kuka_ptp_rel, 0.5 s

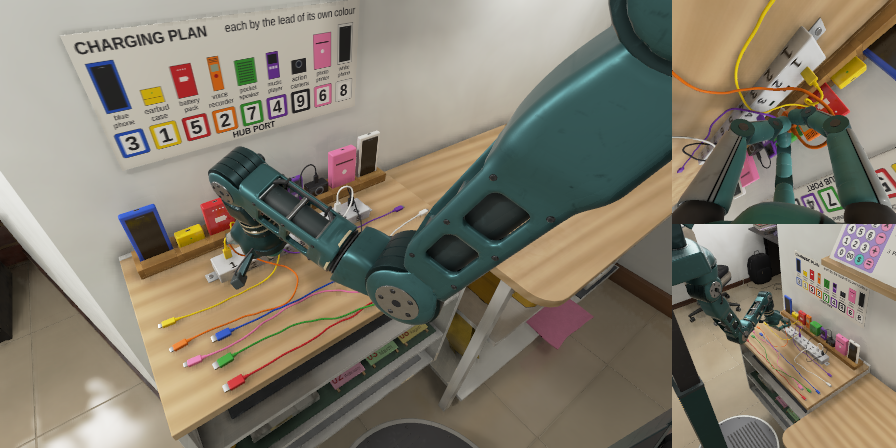R joints -26 14 94 -12 -112 15, 519 131 94, 66 -8 -75, 75 22 63, 3, tips 0 1 148, 13 7 151, -13 7 151. Torso joints 767. Base. Camera 10 283 592, 61 -42 -67, -55 -83 1

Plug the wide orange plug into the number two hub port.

PTP_REL {A1 6.24, A2 9.31, A3 -15.61, A4 13.70, A5 1.42, A6 4.81}
GRIP(21.2)
